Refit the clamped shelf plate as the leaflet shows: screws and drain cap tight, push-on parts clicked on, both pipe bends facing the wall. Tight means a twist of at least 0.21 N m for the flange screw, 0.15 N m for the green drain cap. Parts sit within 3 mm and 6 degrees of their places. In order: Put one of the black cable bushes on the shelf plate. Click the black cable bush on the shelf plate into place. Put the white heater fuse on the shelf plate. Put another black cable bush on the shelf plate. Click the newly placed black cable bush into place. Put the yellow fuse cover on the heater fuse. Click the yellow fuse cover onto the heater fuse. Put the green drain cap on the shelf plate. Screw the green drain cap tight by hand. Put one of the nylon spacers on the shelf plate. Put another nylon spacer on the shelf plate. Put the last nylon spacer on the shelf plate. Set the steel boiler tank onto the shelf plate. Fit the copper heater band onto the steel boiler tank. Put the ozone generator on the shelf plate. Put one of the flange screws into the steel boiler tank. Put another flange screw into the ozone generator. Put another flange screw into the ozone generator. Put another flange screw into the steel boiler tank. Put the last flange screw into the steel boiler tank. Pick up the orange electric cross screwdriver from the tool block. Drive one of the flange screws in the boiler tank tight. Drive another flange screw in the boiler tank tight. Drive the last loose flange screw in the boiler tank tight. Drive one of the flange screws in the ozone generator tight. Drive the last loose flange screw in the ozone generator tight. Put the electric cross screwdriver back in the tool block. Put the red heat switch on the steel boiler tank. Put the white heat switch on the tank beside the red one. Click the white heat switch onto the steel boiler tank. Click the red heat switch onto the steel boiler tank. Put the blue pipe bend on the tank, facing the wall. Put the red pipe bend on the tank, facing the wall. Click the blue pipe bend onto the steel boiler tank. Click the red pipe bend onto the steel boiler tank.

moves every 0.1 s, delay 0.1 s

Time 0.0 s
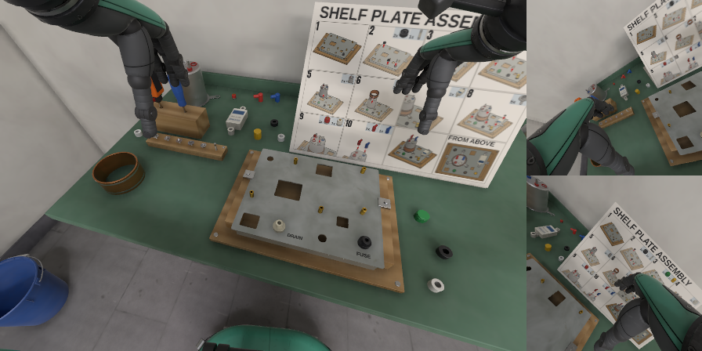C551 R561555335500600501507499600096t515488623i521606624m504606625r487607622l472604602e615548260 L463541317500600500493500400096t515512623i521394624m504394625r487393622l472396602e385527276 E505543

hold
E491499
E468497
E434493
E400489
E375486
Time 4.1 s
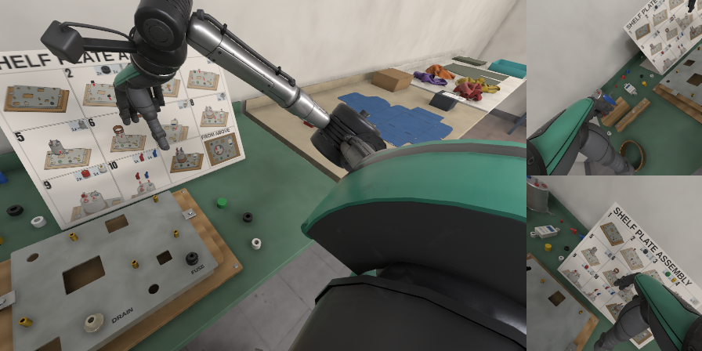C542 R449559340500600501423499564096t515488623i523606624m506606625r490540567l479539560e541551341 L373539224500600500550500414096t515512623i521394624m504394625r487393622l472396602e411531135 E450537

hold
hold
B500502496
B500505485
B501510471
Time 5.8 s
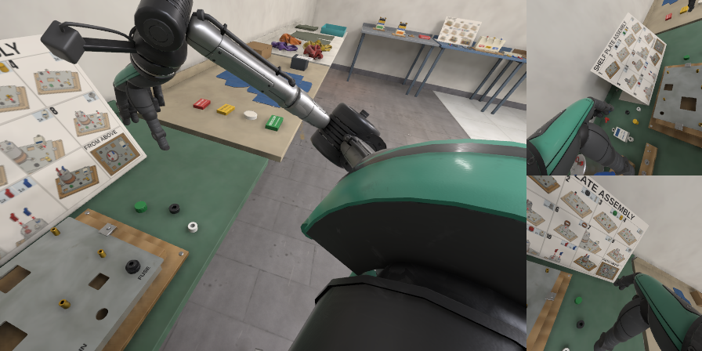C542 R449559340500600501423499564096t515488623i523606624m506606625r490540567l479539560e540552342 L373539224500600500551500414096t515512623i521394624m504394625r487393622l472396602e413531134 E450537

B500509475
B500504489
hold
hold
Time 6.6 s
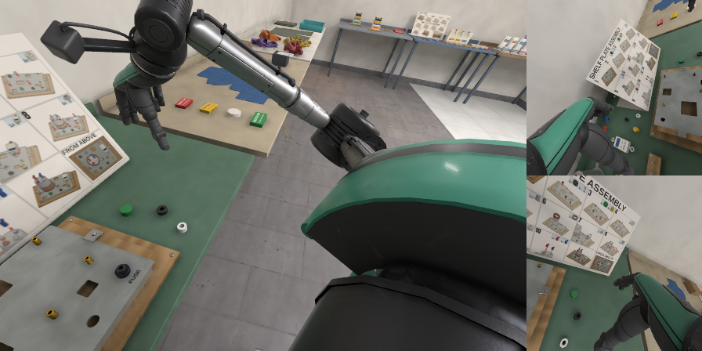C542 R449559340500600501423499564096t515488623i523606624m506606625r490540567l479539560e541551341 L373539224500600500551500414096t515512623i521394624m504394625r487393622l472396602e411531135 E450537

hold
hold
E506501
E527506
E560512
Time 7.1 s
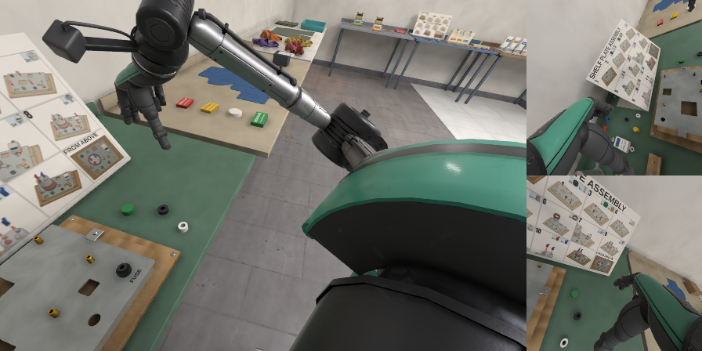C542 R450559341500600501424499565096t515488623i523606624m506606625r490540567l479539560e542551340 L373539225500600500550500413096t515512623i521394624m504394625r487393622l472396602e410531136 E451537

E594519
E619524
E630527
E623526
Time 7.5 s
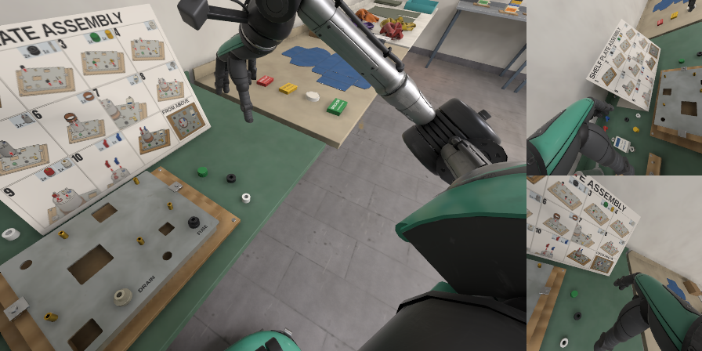C549 R496556352500600501453499588096t515488623i523606624m506606625r490540567l479539560e581549316 L381536273500600500513500401096t515512623i521394624m504394625r487393622l472396602e381529177 E473542

E601521
E566514
hold
hold
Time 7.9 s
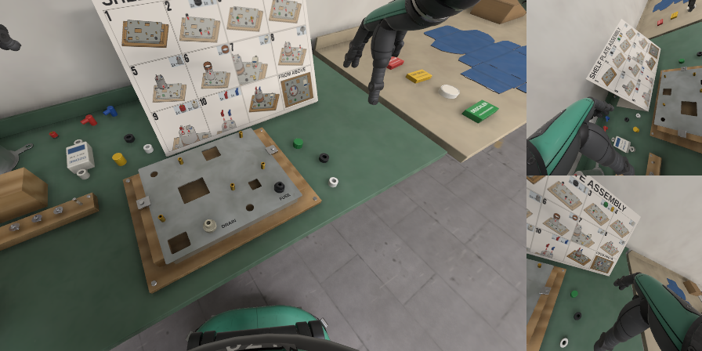C555 R544554344500600501492499600096t515488623i523606624m506606625r490540567l479539560e609547278 L408534318500600500473500404096t515512623i521394624m504394625r487393622l472396602e370527229 E496546

hold
hold
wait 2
R499509500t500502500i500495501m500498500
R499519501500501500500t500507501i500490501m500493500
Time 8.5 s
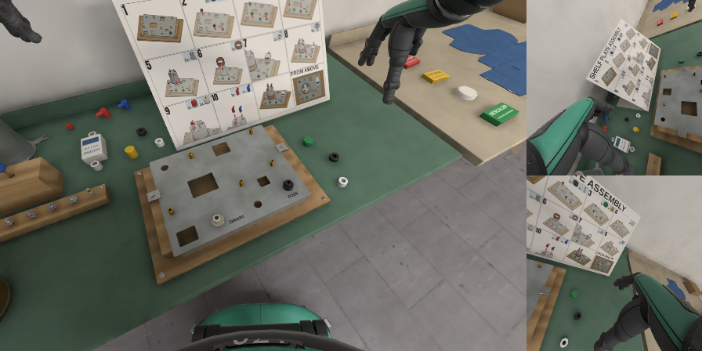C555 R548554343500600501495499600096t515488623i523606624m506606625r490540567l479539560e610547275 L410534320500600500471500404096t515512623i521394624m504394625r487393622l472396602e370527232 E498547

R499525502500502500500t500511501i500486501m500488500
R499525502t500514501i501488500m500488500
R499525502500501500500t500511500i501489500m500488500
R499525502500502500500t500510500i500489500m500488500
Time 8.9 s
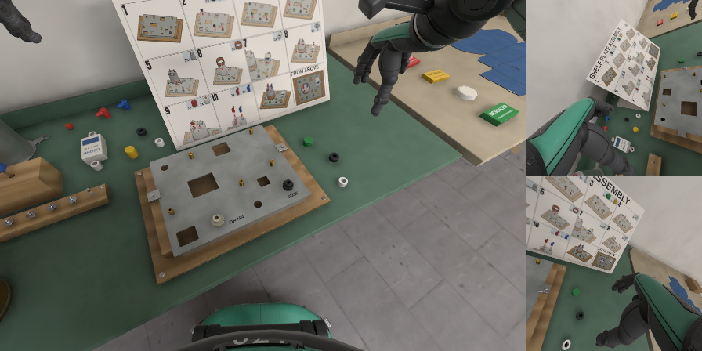C555 R547563343500600501497499600078t515499624i523591626m506595625r490540567l479539560e611550273 L410534320500600500471500404096t515512623i521394624m504394625r487393622l472396602e370527232 E498547

R499525501t500512500i500488500m501488500
R499525501500501500500t500512500i500494500m501488500
R499525502500501500500t500510500i500495500m500495500
R499524502500502500500t500503500i500497500m500495500
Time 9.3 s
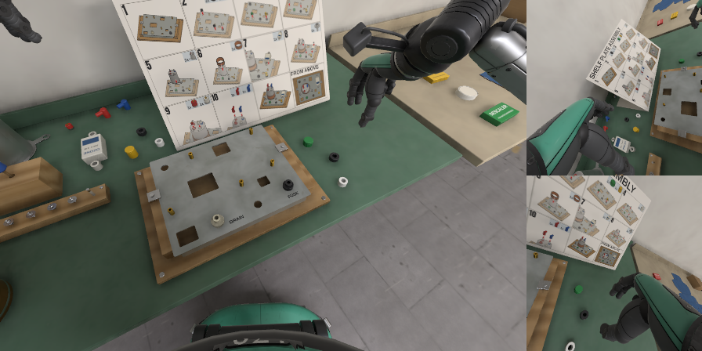C555 R547574344500600500498500600050t515514625i524577626m507580625r490540567l479539560e611553270 L410534320500600500471500404096t515512623i521394624m504394625r487393622l472396602e370527232 E498547

R499525501t500502500
R499525502500502499500t501509499i499494499m500494499r500501498l500501499
R499525502t500501500i500499500m500499500r500500499
R499525502501501500500t500499500i500501500
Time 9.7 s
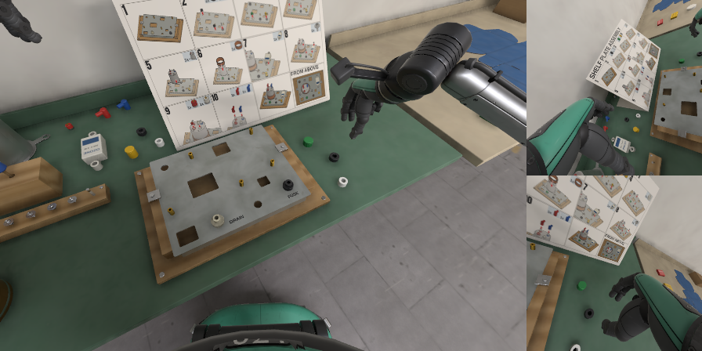C555 R546585345501600500501500600039t515520624i524573625m506574625r490540566l479539560e611557269 L410534320500600500471500404096t515512623i521394624m504394625r487393622l472396602e370527232 E498547

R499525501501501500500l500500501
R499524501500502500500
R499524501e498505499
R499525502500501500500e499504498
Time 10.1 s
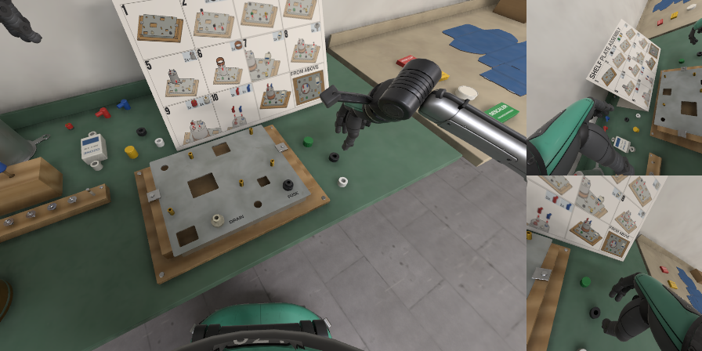C555 R545595346501600501503499600040t515519624i524574625m507574625r490540566l479539560e610560267 L410534320500600500471500404096t515512623i521394624m504394625r487393622l472396602e370527232 E498547

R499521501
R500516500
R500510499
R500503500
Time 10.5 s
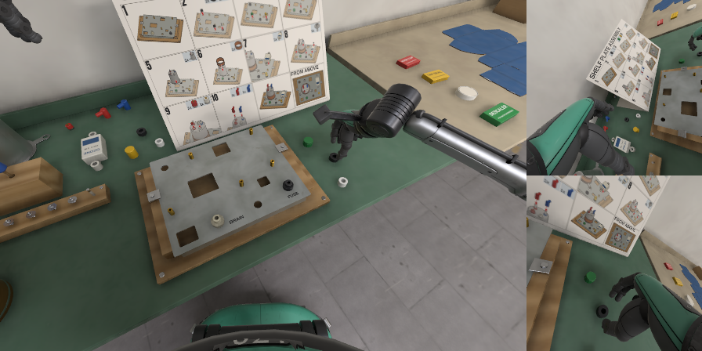C555 R545604346501600500504500600040t515519624i524574625m507574625r490540566l479539560e609562266 L410534320500600500471500404096t515512623i521394624m504394625r487393622l472396602e370527232 E498547

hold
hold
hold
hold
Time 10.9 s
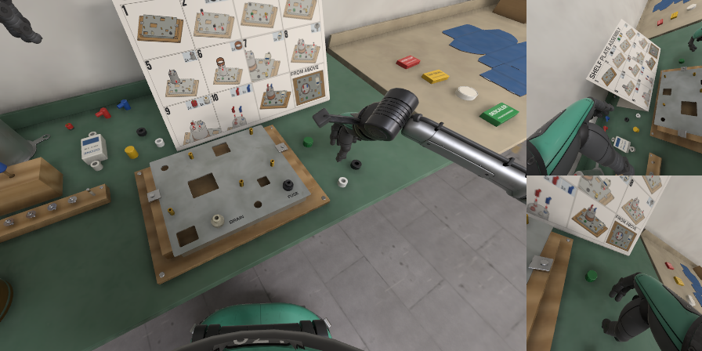C555 R545605346500600500504500600040t515519624i524574625m507574625r490540566l479539560e609562266 L410534320500600500471500404096t515512623i521394624m504394625r487393622l472396602e370527232 E498547

R510496495500501500500
R520493491
R528492487
R530493486
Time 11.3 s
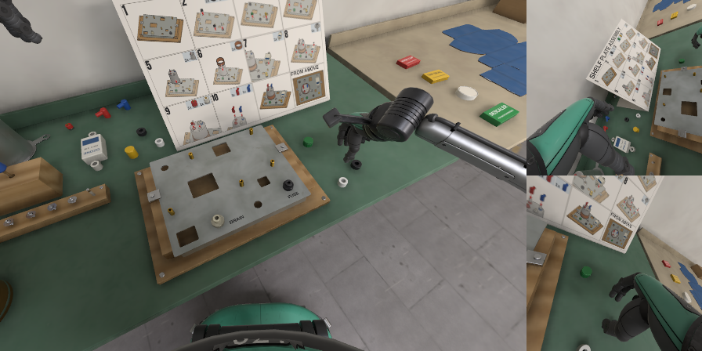C555 R551604344501600500505500600040t515519624i524574625m507574625r490540566l479539560e613560263 L410534320500600500471500404096t515512623i521394624m504394625r487393622l472396602e370527232 E498547

R521500490
R510508496
R503508499500500500500
R501503500
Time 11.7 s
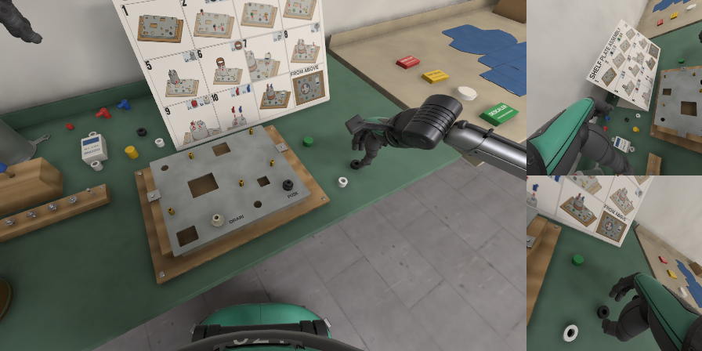C555 R558605341501600500504500600040t515519624i524574625m507574625r490540566l479539560e618554257 L410534320500600500471500404096t515512623i521394624m504394625r487393622l472396602e370527232 E498547

hold
hold
R500508499
R500516499
R500517499
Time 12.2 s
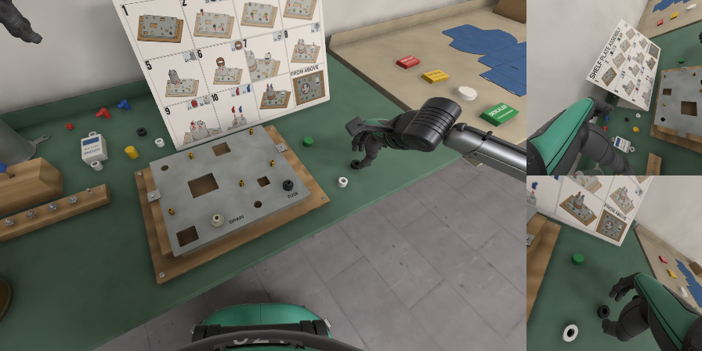C555 R558606341500600501504499600040t515519624i524574625m507574625r490540566l479539560e618554256 L410534320500600500471500404096t515512623i521394624m504394625r487393622l472396602e370527232 E498547

R500513499
R500507499
hold
R500500500
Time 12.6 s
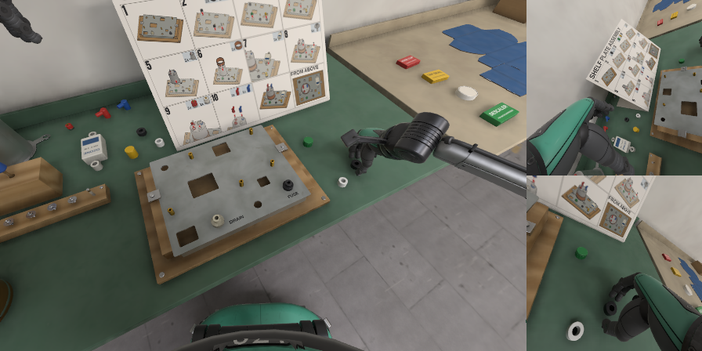C555 R558612340500600501504499600040t515519624i524574625m507574625r490540566l479539560e618556256 L410534320500600500471500404096t515512623i521394624m504394625r487393622l472396602e370527232 E498547

Rt500503500i500497500m500497500
Rt500505500i500495500m500495500
Rt500505500i500495500m500495500
Rt500505500i500495500m500495500
Rt500504500i500495500m500495500
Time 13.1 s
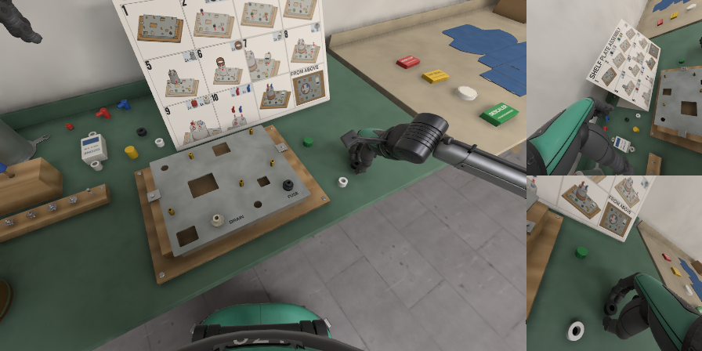C555 R558612340500600501505499600030t515524624i524569625m506569625r490540566l479539560e618556256 L410534320500600500471500404096t515512623i521394624m504394625r487393622l472396602e370527232 E498547

Rt500504500i500495500m500495500
Rt500504500i500495500m500495500
Rt500504500i500495500m500495500
Rt500499500i500494500m500499500
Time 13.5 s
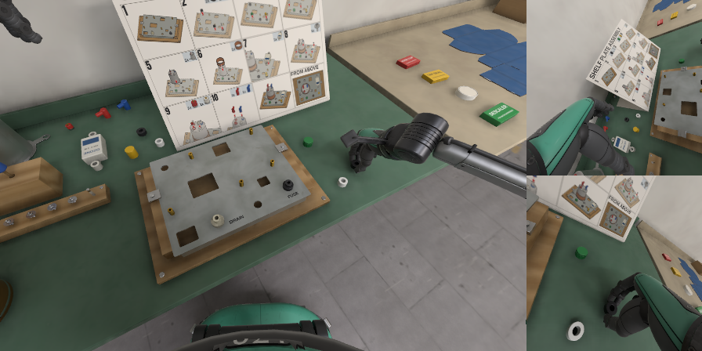C555 R558612340500600501505499600021t515528625i524563626m506564626r490540566l479539560e618556256 L410534320500600500471500404096t515512623i521394624m504394625r487393622l472396602e370527232 E498547

Rt500505499i500498499m500498499l500500499
Rt501511497i499498498m500496498r500501498l500500498
Rr500500497l501500497
Ri499497499
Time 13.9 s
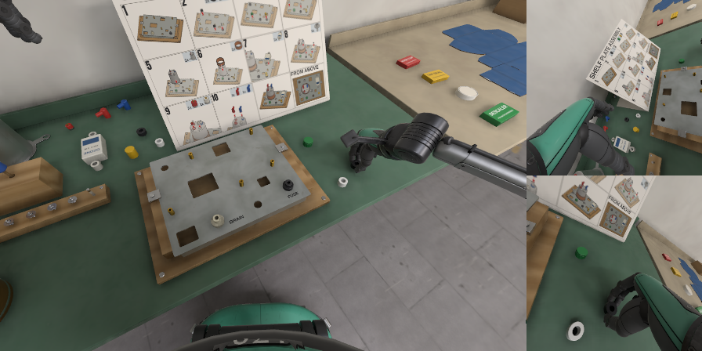C555 R558612340500600501505499600019t515529624i524562625m507563625r490540564l479539558e618556256 L410534320500600500471500404096t515512623i521394624m504394625r487393622l472396602e370527232 E498547

Ri499495499m499495498r500500497l501500497
Rr500500497
Rl500500498
Rt500509498r499500497l500500498
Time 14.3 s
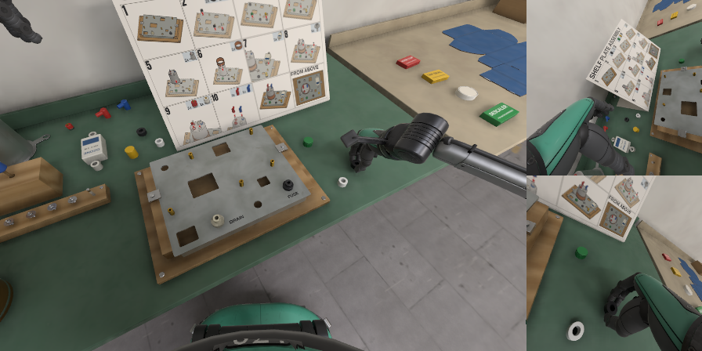C555 R558612340500600501505499600019t516529624i523563625m506563625r491540561l479540555e618556256 L410534320500600500471500404096t515512623i521394624m504394625r487393622l472396602e370527232 E498547

R500498500
R499488500r500501497l500501498
R497478501500499500500
R488474502500493500500
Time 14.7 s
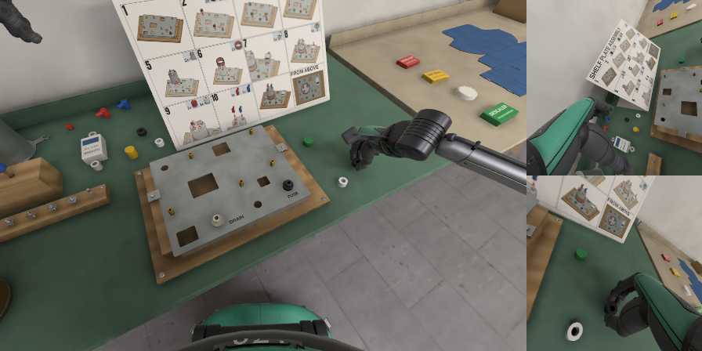C555 R558608340500600501504499600019t515529624i523562625m506563625r490540558l479540553e618556256 L410534320500600500471500404096t515512623i521394624m504394625r487393622l472396602e370527232 E498547

R478475504500487500500r499501499l500501499
R470476505500483500500
R467477505499482500500
R467479502499481500500r500502499l500501499
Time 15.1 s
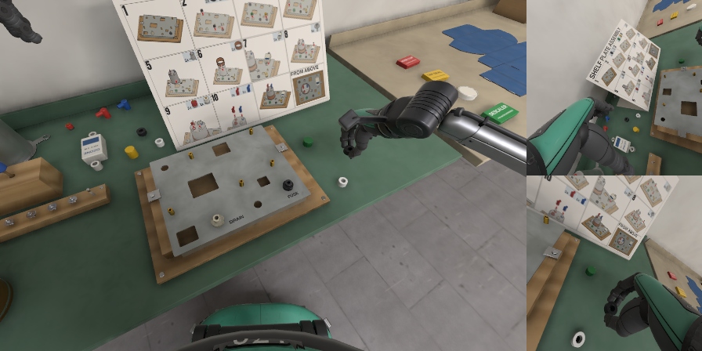C555 R548598342501600501485499599019t515529624i523562625m506563625r490541557l478541552e616556260 L410534320500600500471500404096t515512623i521394624m504394625r487393622l472396602e370527232 E498547

R467482499500481500500e491501517
R466487494500482500500
R465491490500482501500
R464495485500482501500
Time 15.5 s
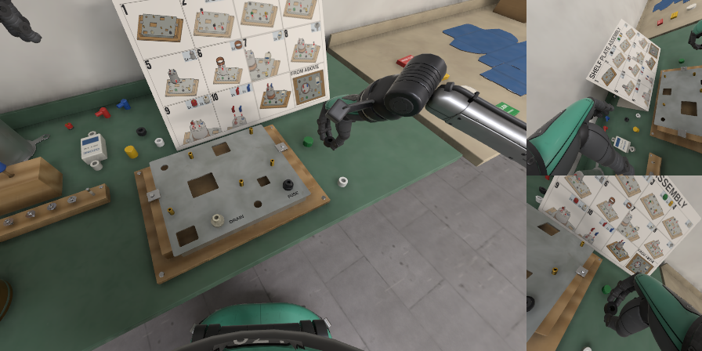C555 R534591340501600500459500591019t515529624i523562625m506563625r490543556l478542551e611557267 L410534320500600500471500404096t515512623i521394624m504394625r487393622l472396602e370527232 E498547

R464498482500482500500
R464500481500482500500
R464500480500481501500
R466500479500481501500
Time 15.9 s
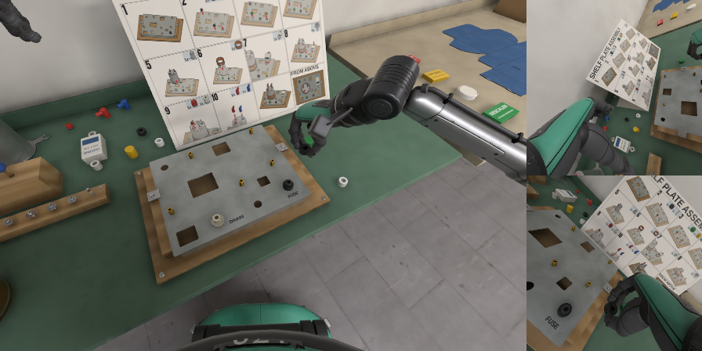C555 R519591333501600501436500577019t515529624i523562625m506563625r490543556l478542551e607560272 L410534320500600500471500404096t515512623i521394624m504394625r487393622l472396602e370527232 E498547

R468501477500482500500
R470503474499482500500
R473504471499482500500
R476504468500482500500
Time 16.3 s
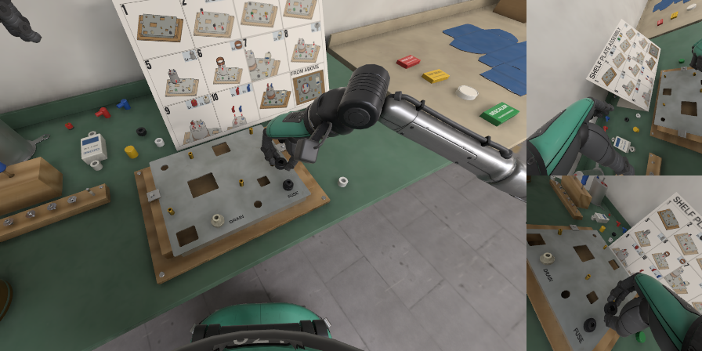C555 R506592322501600500418501557019t515529624i523562625m506563625r490543556l478542551e601563276 L410534320500600500471500404096t515512623i521394624m504394625r487393622l472396602e370527232 E498547

R478505467500482501500
R481505469499484501500e495503503
R484506475499486500500
R490508484500491500500
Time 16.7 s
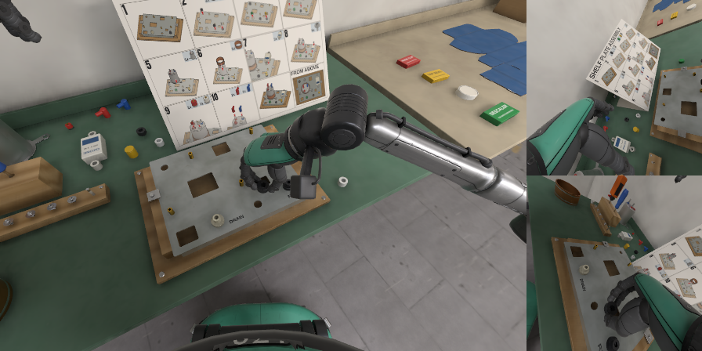C555 R497594309500600501406500535019t515529624i523562625m506563625r490543556l478542551e598565278 L410534320500600500471500404096t515512623i521394624m504394625r487393622l472396602e370527232 E498547

R496511493
R499507498
hold
R500500500
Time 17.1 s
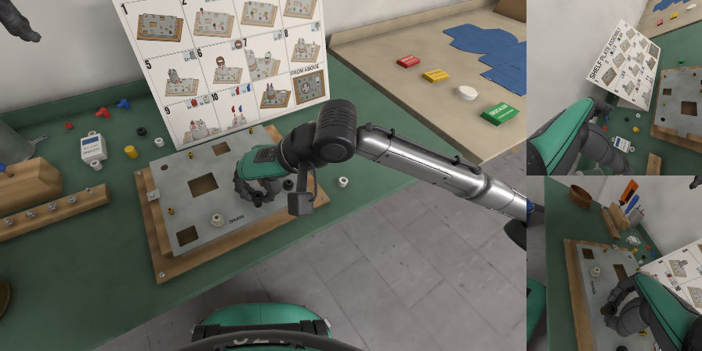C555 R495597306500600501405500530019t515529624i523562625m506563625r490543556l478542551e597567277 L410534320500600500471500404096t515512623i521394624m504394625r487393622l472396602e370527232 E498547

hold
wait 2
R500501498504500499500
R500503497508500498500
R500504497510499497500
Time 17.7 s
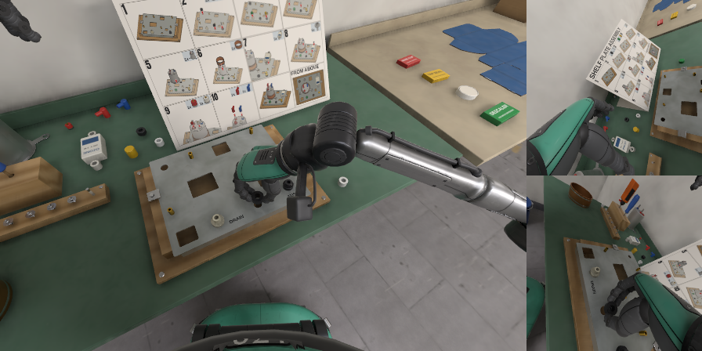C555 R495597306501600504405500530019t515529624i523562625m506563625r490543556l478542551e597567277 L410534320500600500471500404096t515512623i521394624m504394625r487393622l472396602e370527232 E498547

R500504498510499497500
R499504498506500498500
R500504499
R500503500
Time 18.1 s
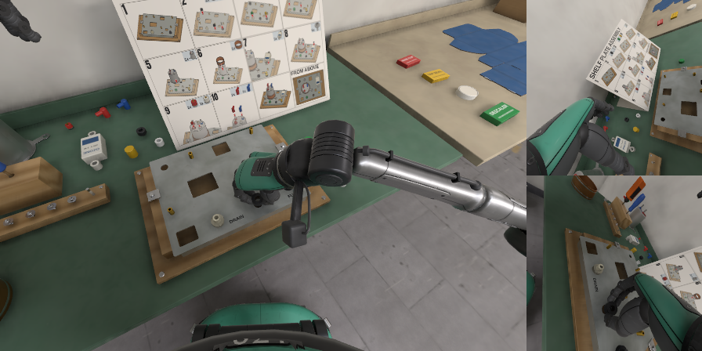C555 R495599305504599515405500530019t515529624i523562625m506563625r490543556l478542551e597568276 L410534320500600500471500404096t515512623i521394624m504394625r487393622l472396602e370527232 E498547

R500502500
R500501499
R499500498
R499500497
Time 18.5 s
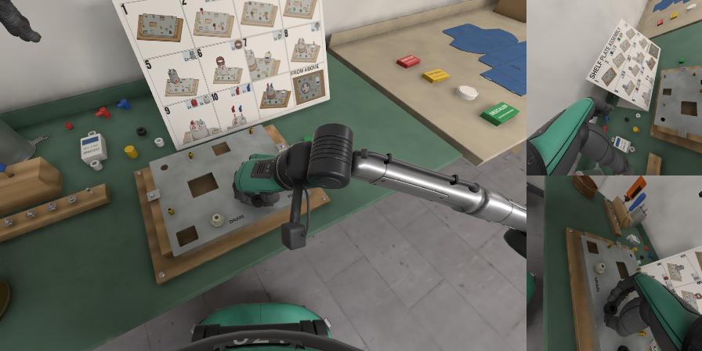C555 R495600305504599515405500530019t515529624i523562625m506563625r490543556l478542551e597568276 L410534320500600500471500404096t515512623i521394624m504394625r487393622l472396602e370527232 E498547

hold
R500500498
hold
R500500500497500501500
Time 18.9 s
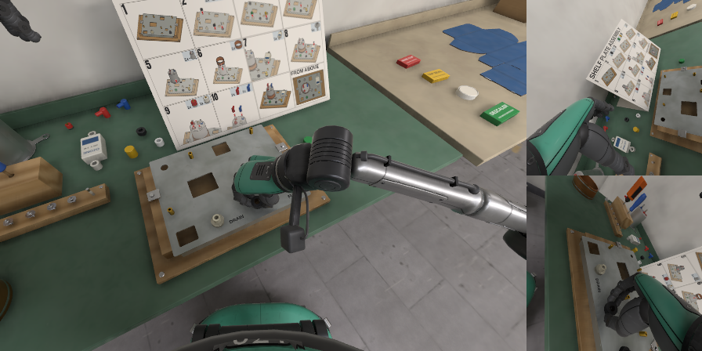C555 R495600304504599515405500530019t515529624i523562625m506563625r490543556l478542551e597569276 L410534320500600500471500404096t515512623i521394624m504394625r487393622l472396602e370527232 E498547

R500500501494500502500
R501501503492500503500
R501501503492500503500
R501500503493500502500
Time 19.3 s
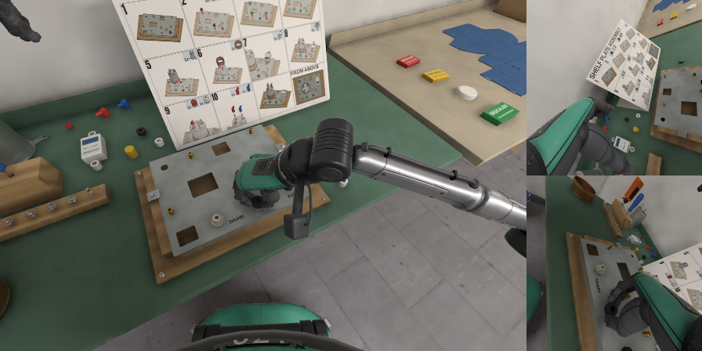C555 R495601305501600506405499530019t515529624i523562625m506563625r490543556l478542551e597568276 L410534320500600500471500404096t515512623i521394624m504394625r487393622l472396602e370527232 E498547

R501500503495500501500
hold
hold
hold
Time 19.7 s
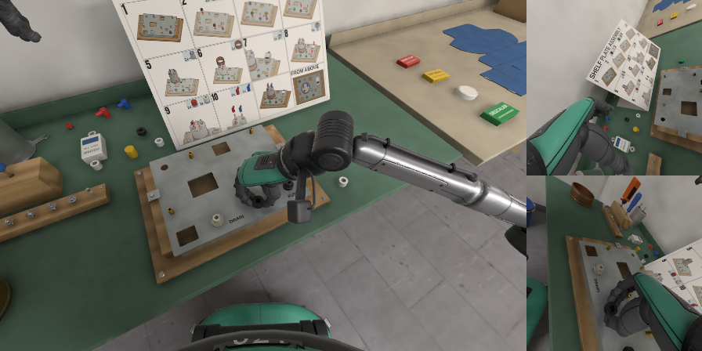C555 R495601305500600500405500530019t515529624i523562625m506563625r490543556l478542551e598568276 L410534320500600500471500404096t515512623i521394624m504394625r487393622l472396602e370527232 E498547

Rt500505499i500498499m500498499
Rt499500500i500499500m500499500
Rt500499500i500501500m500501500
Rt500499500i500502500m500502500
Rt500498500i500503500m500503500
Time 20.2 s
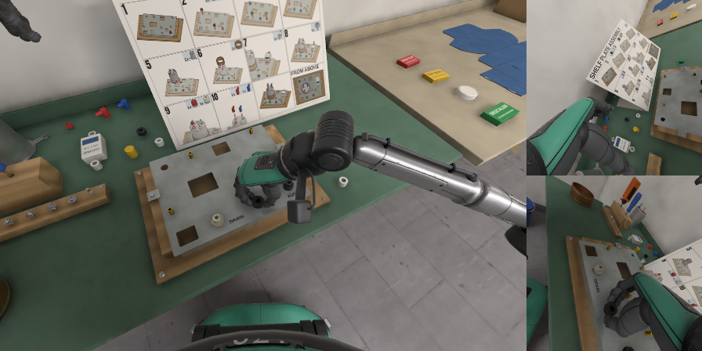C555 R495601305500600501405500530021t515527625i524563625m506564625r490543556l478542551e598568276 L410534320500600500471500404096t515512623i521394624m504394625r487393622l472396602e370527232 E498547

Rt500497500i500503500m500503500
Rt500494500i500507500m500507500r500499504l501498502
Rt500496500l500499502
Rr500498507l500499504
